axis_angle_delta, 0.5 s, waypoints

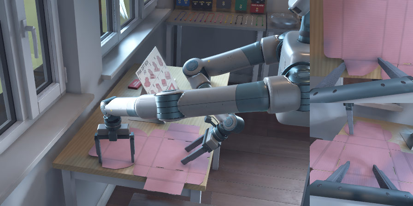R 471 21 20, 72 -1 -70, -1 -100 0, 90. L 758 116 18, -3 -5 -100, -98 -19 4, 128. Base. Camera 286 1499 1000, 19 -88 -44, -98 -22 0

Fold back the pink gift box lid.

right position: -0.1 0.0 -0.7; rotation: -0.03 1.00 -0.08 1.1
left position: -1.2 -0.1 7.1; rotation: -0.94 0.14 0.30 33.2
base: 0.0 0.0 0.0
